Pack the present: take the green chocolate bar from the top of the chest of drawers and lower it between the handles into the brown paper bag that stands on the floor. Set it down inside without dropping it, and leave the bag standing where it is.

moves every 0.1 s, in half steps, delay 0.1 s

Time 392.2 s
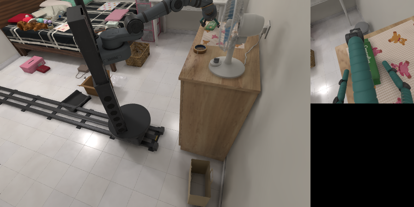C548 R597659609536567565592463487128e515596544

hold
R500504500
R500508500
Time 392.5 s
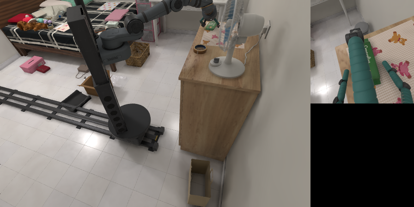C548 R597659609536567565592463487128e515596544

R500510500
R500508500
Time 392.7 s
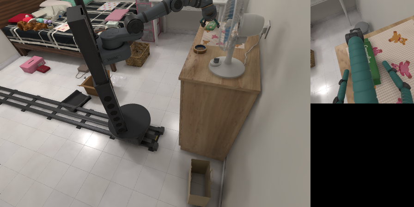C548 R597660609536567565592463487128e515596544

R500508500
R500508500
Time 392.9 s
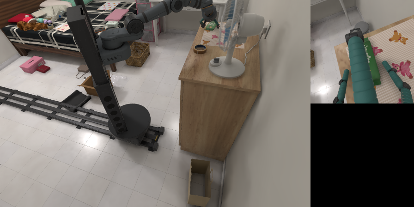C548 R597661609536567565592463487128e516597544

R500500500
hold
